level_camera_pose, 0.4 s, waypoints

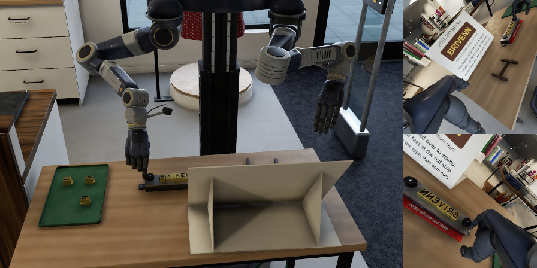R -191 881 1164, 0 100 0, 11 0 -99, 27, tips 15 19 125, 14 79 125, 7 43 74, -10 40 66, -21 39 60. L 402 764 1278, 0 100 0, 43 0 90, 96, tips 15 12 123, 21 -106 124, 4 -106 125, -13 -107 122, -28 -104 102. Base. Camera 927, 0 54 84, 100 1 0
R452720541500600500511500401027t500500500i500500500m500500500r500500500l500500500 L600691570500600500543500590096t500500500i500500500m500500500r500500500l500500500 B500500500

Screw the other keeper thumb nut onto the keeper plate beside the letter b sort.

R458720543500600500511500401025t500501500i502494500r500500499 L600691570500600500542500591096
